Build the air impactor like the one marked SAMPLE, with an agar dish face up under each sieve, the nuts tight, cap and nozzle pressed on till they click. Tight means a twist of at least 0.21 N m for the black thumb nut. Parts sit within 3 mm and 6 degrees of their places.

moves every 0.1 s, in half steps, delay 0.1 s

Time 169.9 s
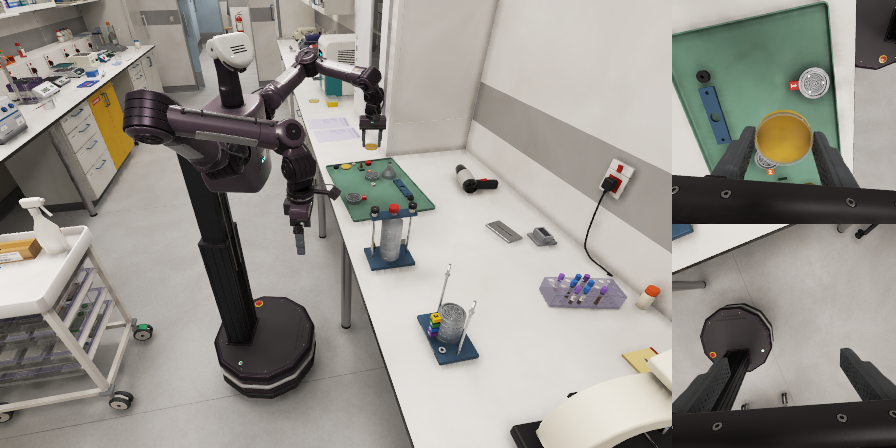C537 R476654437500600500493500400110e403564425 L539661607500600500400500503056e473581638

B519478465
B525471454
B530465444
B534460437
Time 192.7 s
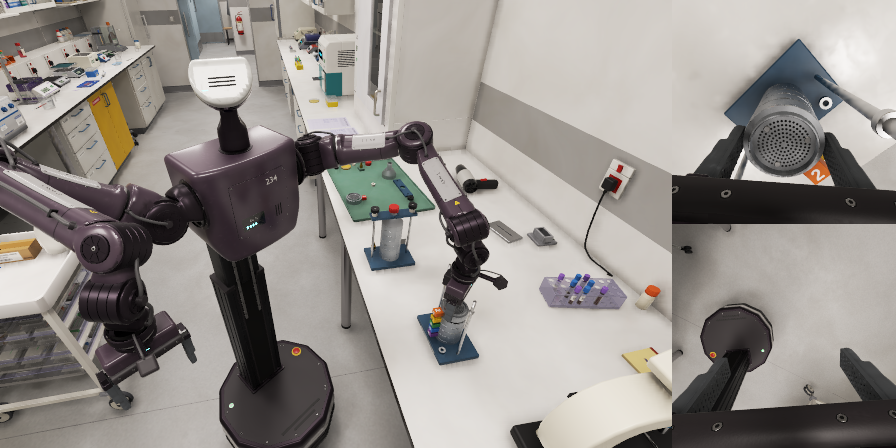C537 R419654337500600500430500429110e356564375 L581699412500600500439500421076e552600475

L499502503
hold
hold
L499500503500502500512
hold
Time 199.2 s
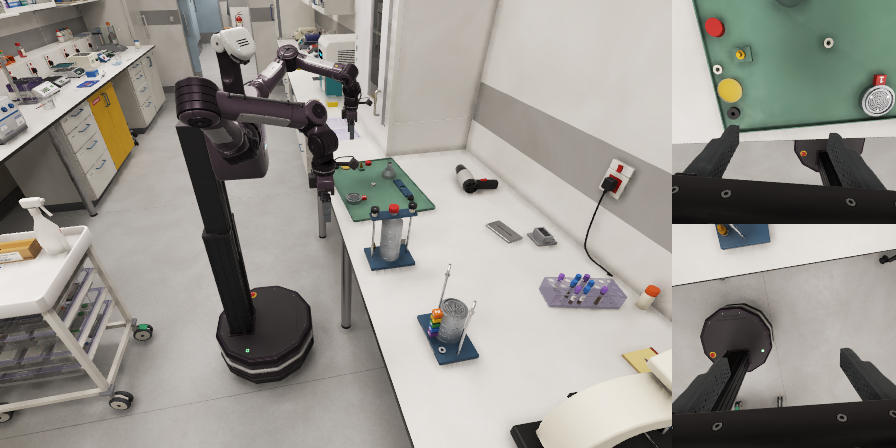C537 R490654474500600500513500401110e421564449 L517671662500600500495500400088e445584674

L492544531499568498500e502522510
L492544531499568498500e499532515
L492544531502568499500e501536515
L491544531502568499500e502534512
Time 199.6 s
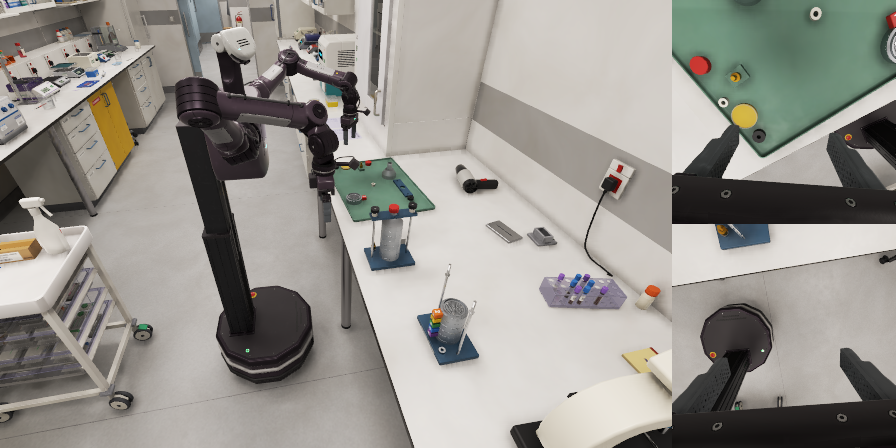C537 R490654474500600500513500401110e421564448 L516682669500600500446500416076e445590677

L492544531500568500500e500532511
L492544531499568498500e502534510
L492544531500568500500e500538511
L492544531502566499500e503534507
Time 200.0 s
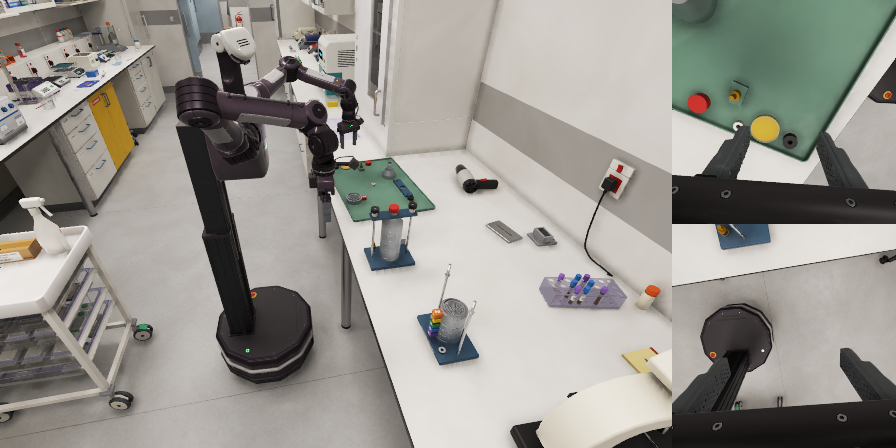C537 R490654474500600500513500401110e421564449 L514692676500600500411500454067e444598680

L491544531502566499500e502530506
L492544531500568500500e500534506
L494544530499568498500e505532502
L492544531499566498500e503532503
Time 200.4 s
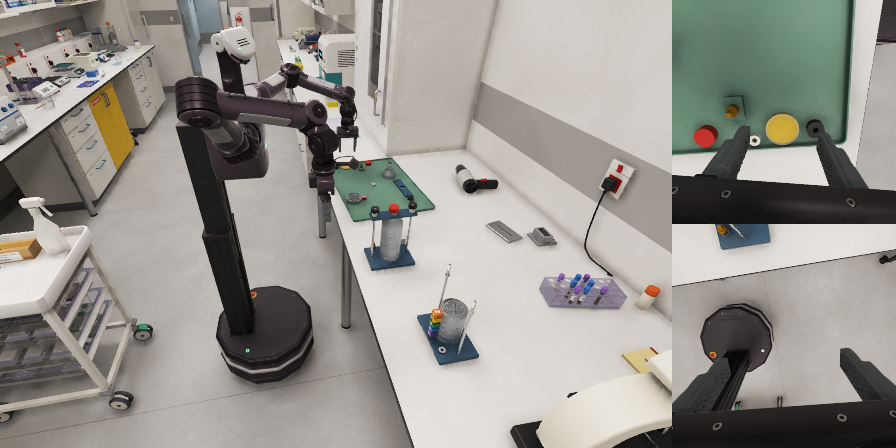C537 R490654474500600500513500401110e421564448 L513702683500600500400500504067e444605681

L491544531502560499500e506528500
L492544531502550499500e506528500
L494534524500532500500
L496524517500512500500
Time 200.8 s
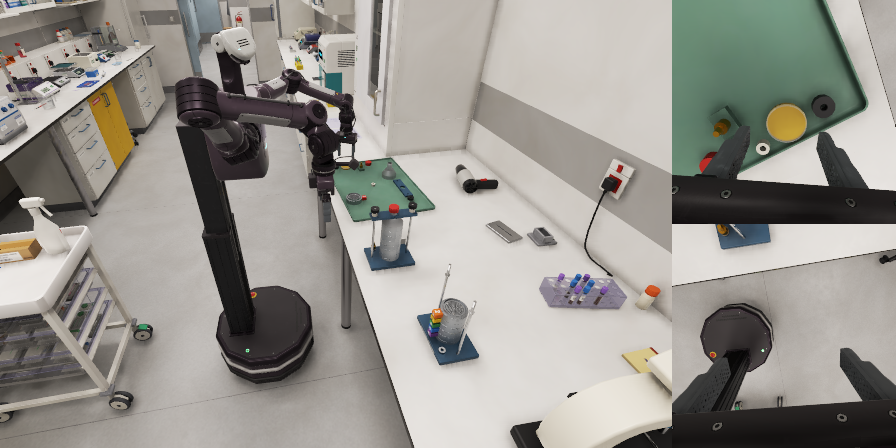C537 R490654474500600500513500401110e421564449 L512712689500600500408500539067e445611682

L497512508502504499500
hold
hold
hold
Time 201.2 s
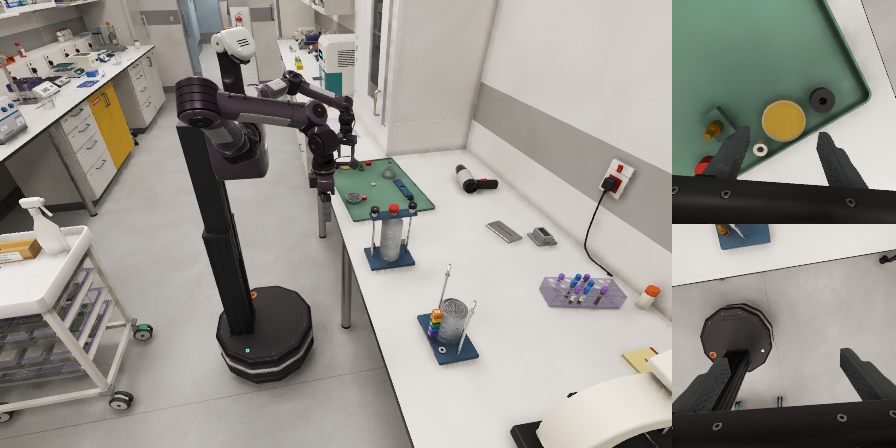C537 R490654474500600500513500401110e421564449 L512713691500600501409500541067e445611682

L497504499
L497514499
L497530497
L497542497
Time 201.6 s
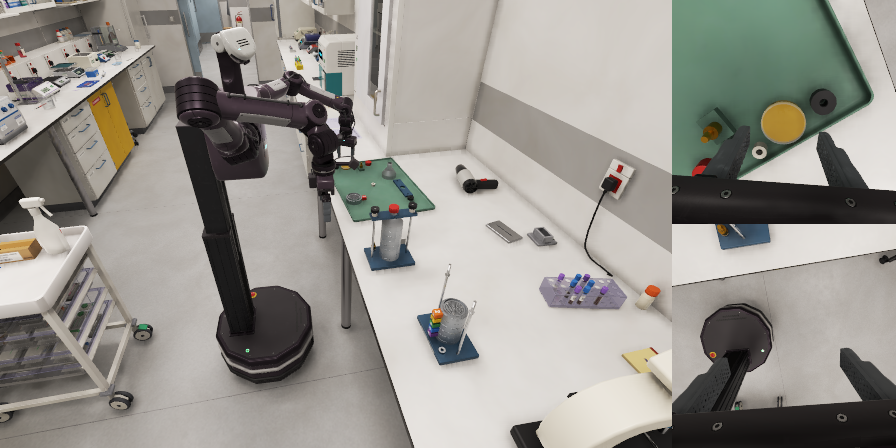C537 R490654474500600500513500401110e421564449 L512716691500600501409500541067e445612681

L497544499
L497540499
L497528499
L497516499499500498500
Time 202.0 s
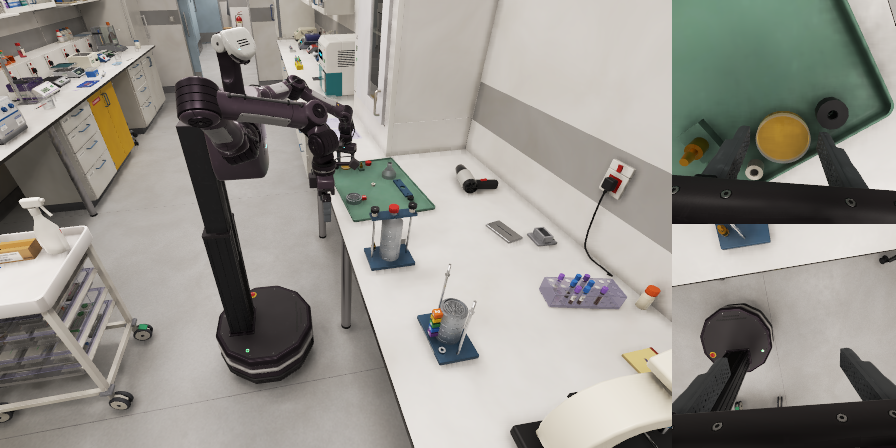C537 R490654474500600500513500401110e421564449 L512726690500600500409500541067e448617680

L499506498
L497500499
hold
L497498499500500500486
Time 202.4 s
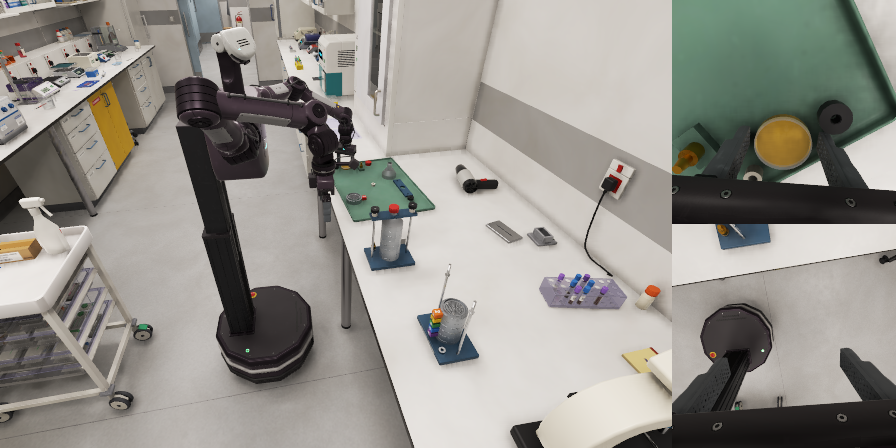C537 R490654474500600500513500401110e421564449 L512727690500600500409500541067e448618680

hold
hold
hold
hold
hold
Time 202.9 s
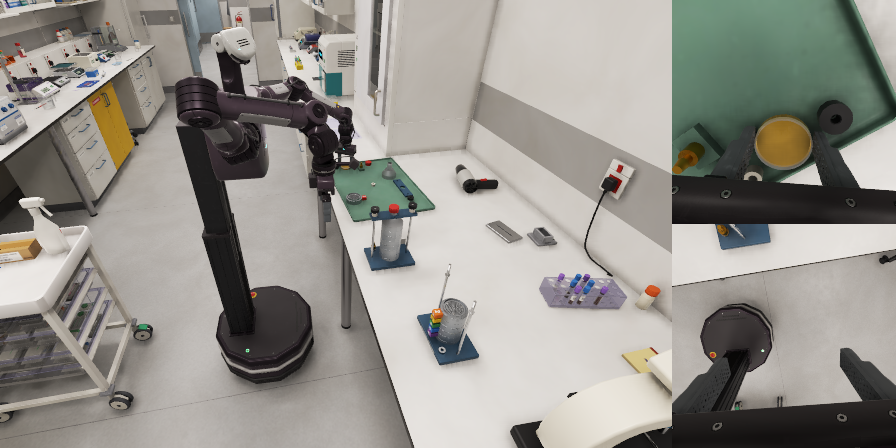C537 R490654474500600500513500401110e421564449 L512727690500600500409500541056e448618680

L499496498
L499488498
L497476499
L497456499
L498436494500498500500
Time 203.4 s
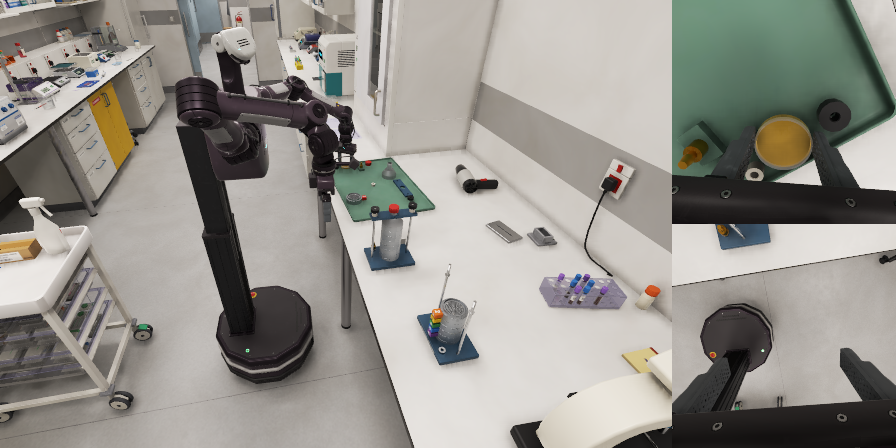C537 R490654474500600500513500401110e421564449 L512725690500600500409500541056e447617680

L501420480500490500500
L502410465500482500500
L506410453501476502500e497464499
L506412444499472503500
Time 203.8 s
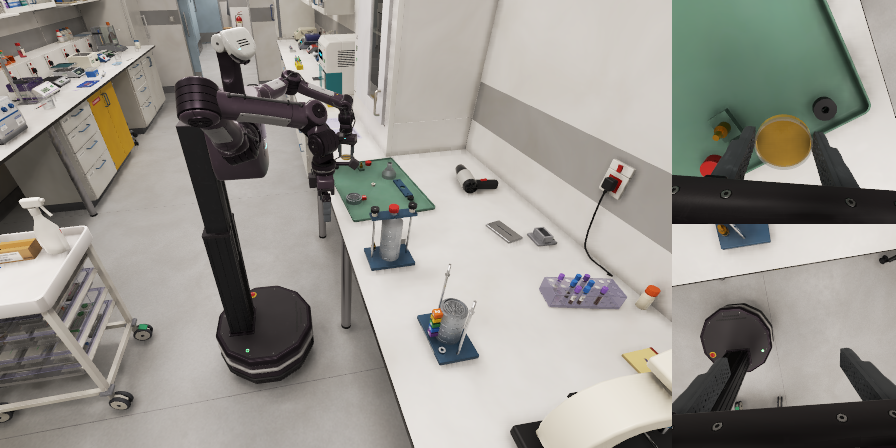C537 R490654474500600500513500401110e421564449 L512706685501600500405501532056e442608683

L509414439498472501500
L509414439500470500500e514458486
L509416439501470502500e518448480
L509414439500472500500e519442476
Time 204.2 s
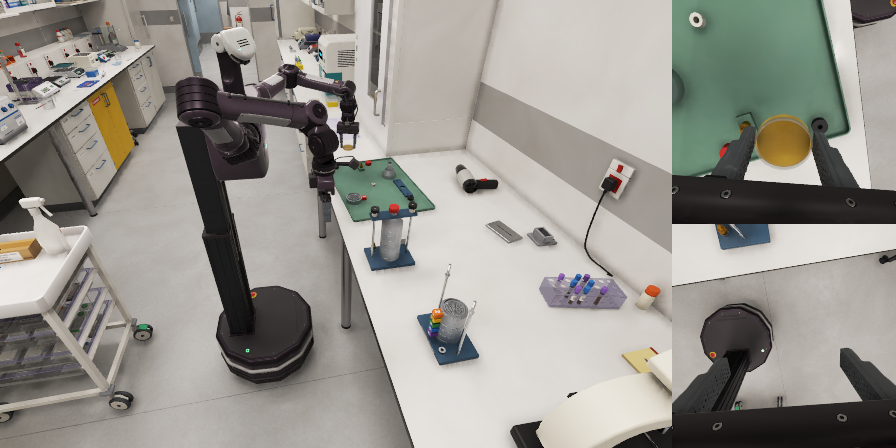C537 R490654474499600500512500401110e421564449 L515687672501600500400501510056e444599681

L507416440498472501500e517438472
L508418441498472501500e518438468
L506428448500478500500e517444466
L503440458500486500500e513448467
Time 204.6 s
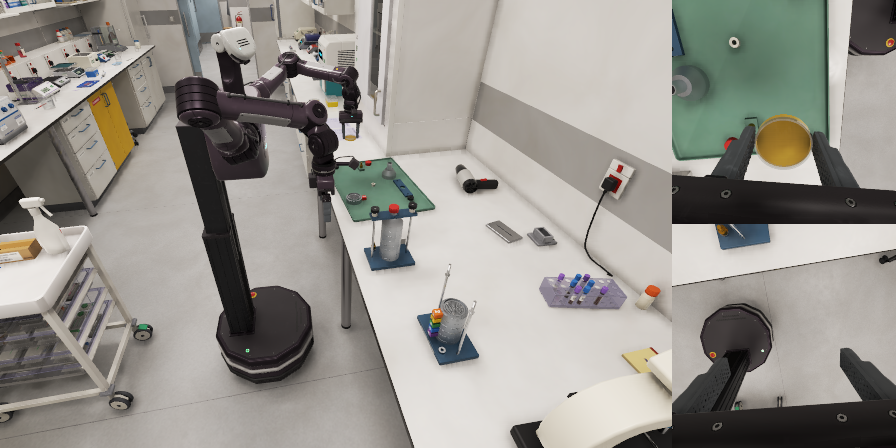C537 R490654474500600500512500401110e421564449 L517669659501600500401501489056e446586675

L502458471e511462472
L500474483500498500500e509476479
L500490494
L499496498
